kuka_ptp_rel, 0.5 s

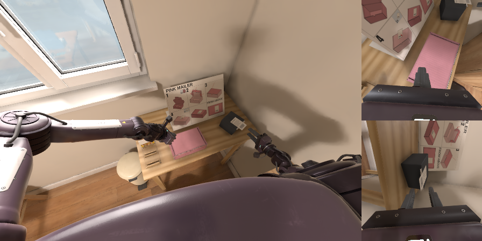R joints -2 65 -72 60 60 16 -7, 406 -537 94, 95 10 -28, 27 15 95, 36. L joints 80 19 -123 90 -18 -12 91, 483 -68 129, 26 -51 -82, -89 -45 0, 0. Torso joints 852. Base. Head -14 55. Camera 126 -22 792, 56 -14 -82, -24 -97 0

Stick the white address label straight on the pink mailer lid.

R: PTP_REL {A1 0.08, A2 -0.20, A3 0.51, A4 -0.27, A5 -0.52, A6 0.32, A7 -0.08}
L: PTP_REL {A1 0.02, A2 -0.06, A3 0.04, A4 -0.03, A5 -0.08, A6 0.01, A7 0.06}
L: GRIP(0.1)
